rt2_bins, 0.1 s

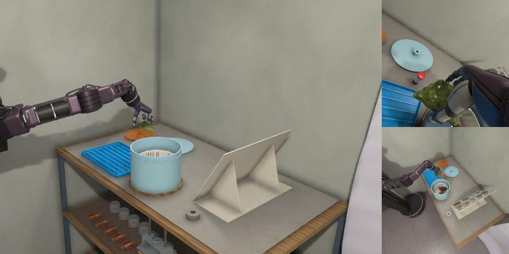R 647 -272 226, -2 1 -100, 91 -42 -3, 47, tips 13 -2 105, 13 79 106, 6 37 57, -8 35 50, -18 34 45. Base. Camera -494 -1524 835, 72 61 -34, 66 -75 4

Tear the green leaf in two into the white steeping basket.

0 120 111 127 128 127 130 153 128 128 128 128 128 128 128 128 128 128 128 128 128 128 128 128 128 128
